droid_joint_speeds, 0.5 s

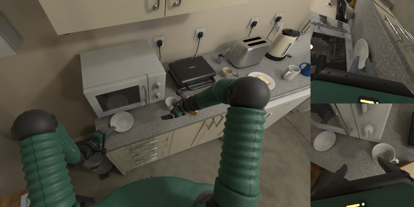R joints 21 47 12 108 73 20 55, 579 -182 88, 41 37 -83, 67 -74 0, 110. L joints 14 61 -6 124 127 67 -91, 527 165 53, 70 -51 -50, -41 30 -86, 23. Torso joints 787. Base. Head -10 54. Camera 107 -13 855, 58 -10 -81, -17 -98 0

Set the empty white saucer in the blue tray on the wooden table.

[-0.06, 0.05, -0.13, -0.17, -0.16, 0.13, 0.18, 0.00, 0.01, 0.12, 0.01, -0.09, 0.02, 0.03, -0.04, 0.79, 0.000, 0.000, 0.000, 0.000, 0.00, 0.00]
